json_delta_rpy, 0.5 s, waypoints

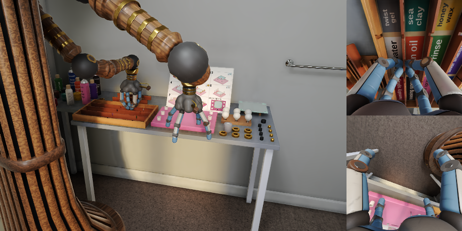R 409 -458 96, 0 0 -100, 0 100 0, 195, tips 0 -110 179, 109 0 179, 0 109 179, -109 0 179. L 586 51 36, -1 10 -100, -45 -89 -8, 13, tips 0 16 177, 17 -1 177, 1 -16 178, -16 1 177. Base. Camera -559 -1001 653, 77 50 -40, 55 -84 2

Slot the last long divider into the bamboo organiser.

{"right": {"position": {"x": 0.0, "y": 0.0, "z": -0.1}, "rotation": {"roll": 0.1, "pitch": -0.1, "yaw": 0.0}, "thumb": {"thumb_x": 0.0, "thumb_y": 0.1, "thumb_z": 0.0}}, "left": {"position": {"x": 12.7, "y": 1.1, "z": 50.3}, "rotation": {"roll": -0.6, "pitch": 0.3, "yaw": 0.0}, "grip": 0.07, "thumb": {"thumb_x": 0.0, "thumb_y": 1.0, "thumb_z": 1.0}, "index": {"index_x": 0.7, "index_y": 0.0, "index_z": 0.9}, "middle": {"middle_x": 0.0, "middle_y": -1.7, "middle_z": 0.9}, "ring": {"ring_x": -1.7, "ring_y": -1.0, "ring_z": 1.0}}, "base": {"forward": -0.2, "left": 0.0, "turn_left": 0.0}}
